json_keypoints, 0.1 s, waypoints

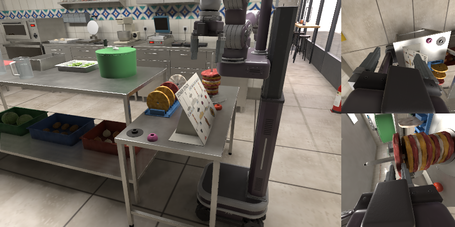R 167 -382 917, 93 36 -8, -7 -2 -100, 20. L 125 477 1169, 2 10 -99, 93 -36 -1, 94. Base. Camera -49 1300 1328, 33 -85 -41, -94 -35 -3
{"right": {"points": [55.8, -424.7, 925.8, 168.9, -381.3, 936.6, 166.0, -382.3, 896.8]}, "left": {"points": [121.8, 464.5, 1288.4, 177.9, 455.8, 1168.3, 71.7, 497.3, 1169.8]}, "base": [0.0, 0.0, 0.000]}

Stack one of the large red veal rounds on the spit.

{"right": {"points": [64.3, -445.5, 962.7, 176.5, -398.8, 966.4, 172.3, -402.4, 927.0]}, "left": {"points": [120.1, 464.0, 1288.4, 176.0, 455.1, 1168.2, 69.9, 496.7, 1169.8]}, "base": [-0.2, 0.0, 0.000]}
